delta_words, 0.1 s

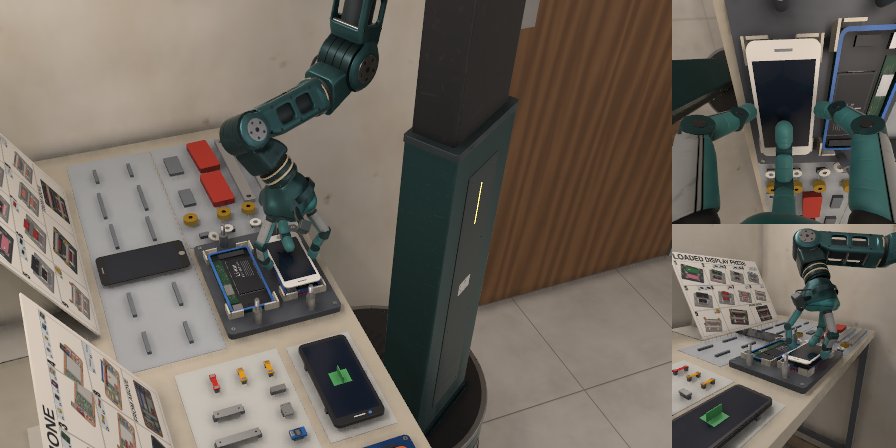R -56 987 1138, -1 100 0, -98 -1 18, 52, tips 0 -44 152, 41 24 153, 9 -5 134. Base. Camera 1030, 2 63 77, 100 -3 0

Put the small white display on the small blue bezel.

R right 1 down 11 away 1 ccw 1 close 14t500505499i496498500m500500500 B500500500
